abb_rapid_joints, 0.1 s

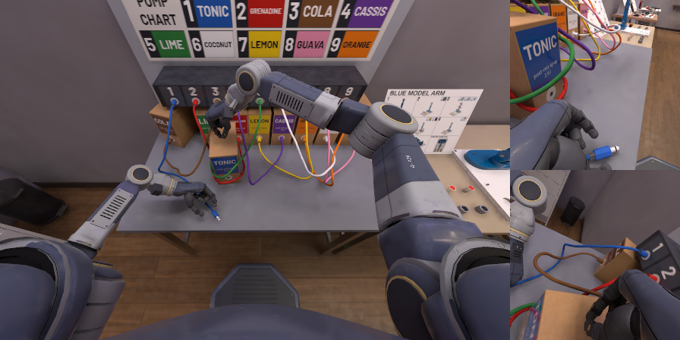R joints 6 87 -81 64 92 -61 -14, 545 115 1028, 0 0 -100, 34 94 0, 0, tips 15 40 123, 17 52 125, 6 44 68, -10 41 60, -21 41 54. L joints 81 47 -96 89 99 -77 -32, 353 173 851, -49 -42 -76, -66 76 0, 23, tips 15 -21 124, 15 -73 126, 6 -44 74, -10 -40 66, -22 -39 60. Torso joints 599. Base. Head 0 55. Camera 106 2 1449, 57 0 -82, 0 -100 0
T_ROB_R: MoveAbsJ [5.7,86.6,-80.8,64.1,91.5,-60.7,-14.3], vmax, fine, tool0;
T_ROB_R: g_MoveTo 0.0;
T_ROB_R: Set_thumb [14.9,40.1,123.4];
T_ROB_R: Set_index [17.2,51.7,125.3];
T_ROB_R: Set_middle [6.3,44.0,68.2];
T_ROB_R: Set_ring [-9.7,40.9,60.4];
T_ROB_R: Set_little [-21.1,40.6,54.4];
T_ROB_L: MoveAbsJ [80.8,46.9,-96.1,88.7,99.3,-76.5,-31.9], vmax, fine, tool0;
T_ROB_L: g_MoveTo 23.1;
T_ROB_L: Set_thumb [15.2,-20.5,124.2];
T_ROB_L: Set_index [15.2,-73.5,125.5];
T_ROB_L: Set_middle [6.0,-43.8,74.0];
T_ROB_L: Set_ring [-10.1,-40.4,66.2];
T_ROB_L: Set_little [-21.6,-39.4,59.6];
Set_torso [599.0];
Set_base [0.0,0.0,0.0];
Set_head [0.0,55.0];

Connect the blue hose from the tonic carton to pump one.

T_ROB_R: Set_thumb [14.8,42.3,122.7];
T_ROB_R: Set_index [17.2,48.5,124.1];
T_ROB_R: Set_middle [6.3,44.0,68.3];
T_ROB_R: Set_ring [-9.9,40.2,60.6];
T_ROB_R: Set_little [-20.6,40.3,53.9];
T_ROB_L: MoveAbsJ [80.5,44.5,-97.7,87.6,97.3,-74.6,-32.6], vmax, fine, tool0;
T_ROB_L: g_MoveTo 17.8;
T_ROB_L: Set_thumb [15.2,-24.4,124.2];
T_ROB_L: Set_index [15.2,-68.7,125.5];
T_ROB_L: Set_middle [5.7,-43.5,73.5];
T_ROB_L: Set_ring [-10.2,-40.2,65.6];
T_ROB_L: Set_little [-21.2,-39.4,59.4];
Set_base [0.0,-0.2,0.0];
Set_head [0.1,54.9];
